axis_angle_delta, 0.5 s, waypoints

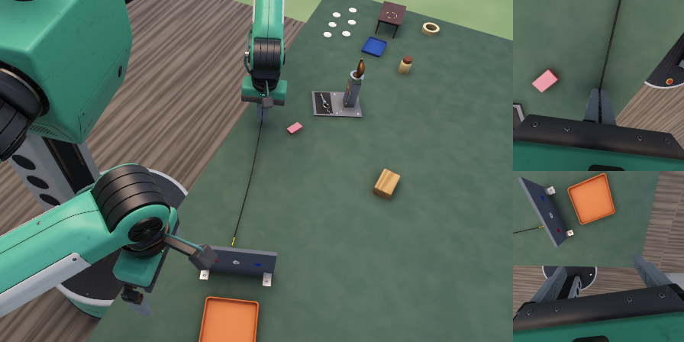R 430 -386 1035, 0 0 -100, 0 -100 0, 110. L 475 171 835, 0 0 -100, -99 -12 0, 2. Camera 615 -597 1656, -11 58 -81, 97 24 4

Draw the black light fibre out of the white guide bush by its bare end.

right position: 0.0 0.0 0.0; rotation: -0.72 -0.69 0.10 0.1
left position: 0.1 0.3 -2.1; rotation: 0.33 -0.19 -0.92 0.7; gripper: 0.0
